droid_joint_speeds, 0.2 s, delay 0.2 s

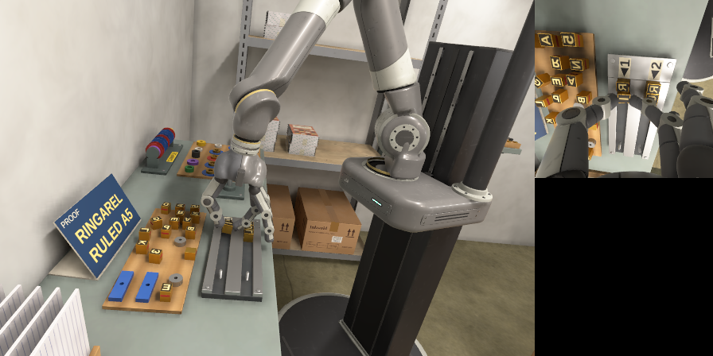R joints 35 22 39 128 -39 38 -144, 496 -6 52, 10 -3 -99, -93 34 -10, 16, tips 0 -21 175, 30 95 176, 0 18 177, -30 95 176. Torso joints 683. Base. Camera 726 636 463, -40 -83 -39, -91 38 13

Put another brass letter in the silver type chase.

[-0.03, 0.03, -0.03, 0.00, -0.03, -0.02, 0.03, 0.99, 0.000, 0.000, 0.000, 0.000, 0.000, 0.000, 0.000, 0.000, 0.000, 0.000, 0.000, 0.000, 0.000, 0.000, 0.000, 0.00]
